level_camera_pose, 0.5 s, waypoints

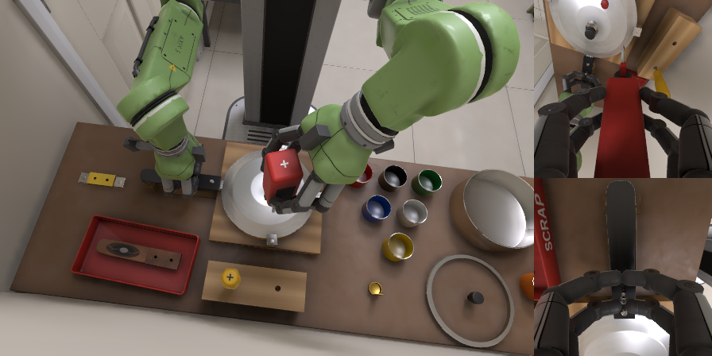R -140 629 256, 0 100 0, 11 0 99, 0, tips 18 -7 130, 18 6 130, -18 10 130, -18 -10 131. L 41 422 164, -48 87 -11, 23 0 -97, 35, tips 19 25 146, 18 -26 146, -18 -26 146, -18 25 146. Base. Camera 695, 4 93 38, 100 -4 0
R465657314500600500511500599000t500500500i500500500m500500500r500500500 L510605291452587489523500403035t500500500i500500500m500500500r500500500 B500500500

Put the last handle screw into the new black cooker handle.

R465659314t500501499i500499499m500496498r500504498 L510605291452587488523500403021t500475490i499537483m499537483r499464484
